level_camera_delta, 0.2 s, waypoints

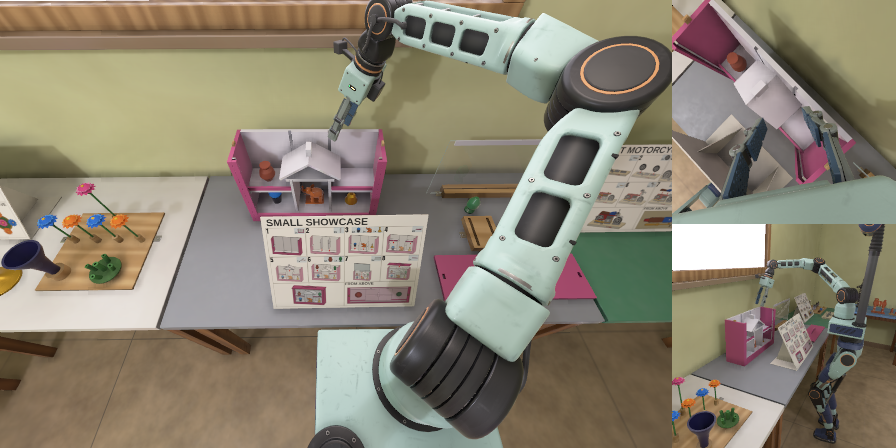R 14 457 629, -29 94 17, 50 0 87, 65. Base. Camera 811, 0 83 56, 100 0 0

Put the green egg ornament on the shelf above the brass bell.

R500501500499500500500 B500456500
